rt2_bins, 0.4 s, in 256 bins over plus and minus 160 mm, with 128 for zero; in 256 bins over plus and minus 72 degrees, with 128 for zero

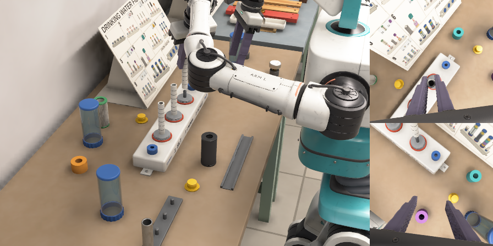R 402 -306 999, 18 10 -98, 51 -86 0, 67. L 527 -152 1032, 27 -26 -93, -70 -72 0, 17. Base. Camera 51 1238 1807, 27 -78 -56, -95 -32 0

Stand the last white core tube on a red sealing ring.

0 128 128 128 128 128 128 121 128 128 125 128 128 128 255 128 128 128
